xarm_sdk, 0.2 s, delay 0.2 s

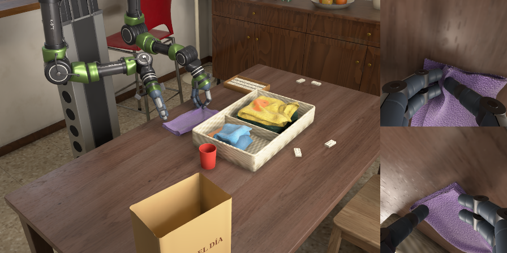R 383 -30 59, 37 0 -93, -66 70 -27, 38, tips 0 -28 145, 12 27 146, -12 27 146. L 434 179 26, 2 0 -100, 100 -4 2, 0, tips 0 8 146, 12 -9 147, -12 -9 147. Base. Camera 1334 -1145 864, -51 69 -51, 82 57 -4
right.set_servo_cartesian([383.4, -29.6, 58.5, -163.9, 15.1, -132.4])
right.set_gripper_position(258)
right.move_thumb(0.0, -28.3, 145.4)
right.move_index(11.5, 27.1, 146.5)
right.move_middle(-11.5, 27.0, 146.5)
left.set_servo_cartesian([434.4, 178.8, 26.0, 179.0, 0.0, 87.9])
left.set_gripper_position(1)
left.move_thumb(0.0, 8.0, 145.6)
left.move_index(11.5, -9.4, 146.7)
left.move_middle(-11.5, -9.0, 146.6)
base.move(0.0, 0.0, 0.0)

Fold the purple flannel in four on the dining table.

right.set_servo_cartesian([383.4, -29.7, 58.5, -163.9, 15.1, -132.4])
right.move_thumb(0.0, -28.4, 145.4)
right.move_index(11.5, 26.6, 146.4)
right.move_middle(-11.5, 27.1, 146.4)
left.set_servo_cartesian([425.8, 179.2, 26.2, 179.0, 0.3, 90.1])
left.set_gripper_position(262)
left.move_thumb(0.0, 28.4, 145.5)
left.move_index(11.5, -27.0, 146.1)
left.move_middle(-11.5, -27.1, 146.8)
